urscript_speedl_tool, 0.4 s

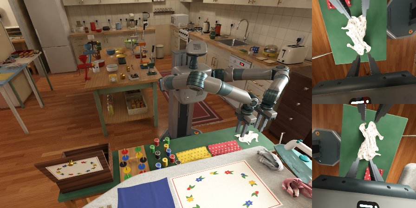R 536 786 848, 1 100 0, 28 0 -96, 36. L 681 786 892, -1 100 -1, -28 1 96, 30. Base. Camera 1633, -2 54 84, 100 3 0

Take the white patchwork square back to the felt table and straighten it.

speedl(in_tool([0.005, 0.000, 0.029, -0.01, 0.01, 0.03]), a=5) # right
rq_move(186) # right
speedl(in_tool([0.026, 0.010, 0.030, -0.01, -0.01, -0.32]), a=5) # left
rq_move(199) # left
set_base([0.000, 0.000, 0.000])
